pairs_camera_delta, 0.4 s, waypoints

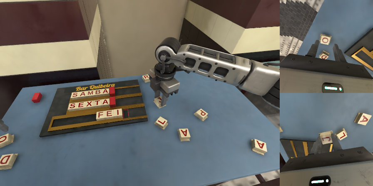R 82 25 523, 1 70 72, 48 63 -61, 33. L -485 130 433, 0 70 72, 85 -38 37, 48. Base. Head 0 46. Camera 468, 0 -70 -72

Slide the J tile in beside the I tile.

R: position x=-122 y=+24 z=-10 rotation rx=+0.2 ry=+12.5 rz=+13.2 grip=-11 | L: position x=+0 y=+0 z=+0 | base forward=+0 left=+0 turn_left=+0.0
